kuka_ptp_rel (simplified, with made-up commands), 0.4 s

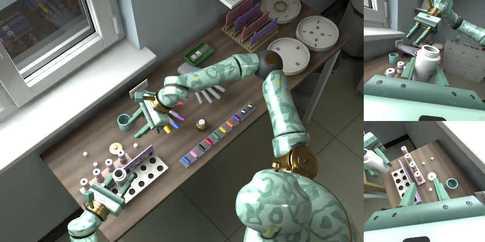R joints -40 119 71 106 -95 56 -16, 658 -233 910, 54 44 -72, 69 -72 8, 44. L joints 111 18 -103 66 -6 63 -121, 634 -81 890, -19 -98 -5, -98 19 1, 41. Torso joints 102. Base. Camera 247 329 2164, 20 -44 -88, -94 -34 -4

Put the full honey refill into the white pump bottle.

R: PTP_REL {A1 -7.83, A2 8.42, A3 -0.24, A4 -0.65, A5 -7.80, A6 -16.08, A7 20.17}
L: PTP_REL {A1 0.05, A2 0.03, A3 0.01, A4 0.07, A5 0.02, A6 -0.04, A7 0.03}
L: GRIP(31.2)
